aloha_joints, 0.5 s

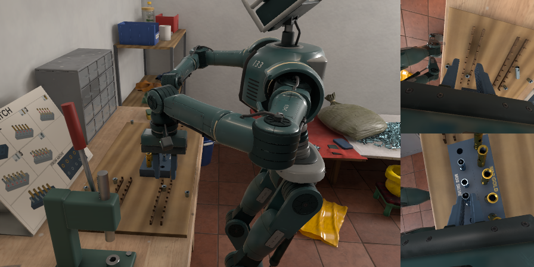R joints 84 31 -95 107 -88 53 -17, 412 23 85, 0 53 -85, 100 0 0, 13. L joints 98 77 -95 120 -87 91 -48, 371 336 133, 0 0 -100, 100 -1 0, 32. Torso joints 429. Base. Camera 252 1066 598, 4 -90 -42, -100 -5 3
[1.703, 1.342, -1.657, 2.093, -1.519, 1.594, -0.832, 0.29, 1.468, 0.548, -1.654, 1.874, -1.538, 0.925, -0.296, 0.12, 0.429, 0.000, 0.000, 0.000]

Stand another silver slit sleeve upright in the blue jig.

[1.703, 1.342, -1.657, 2.092, -1.518, 1.594, -0.833, 0.29, 1.351, 0.646, -1.608, 1.896, -1.500, 0.774, -0.444, 0.00, 0.429, 0.000, 0.000, 0.000]
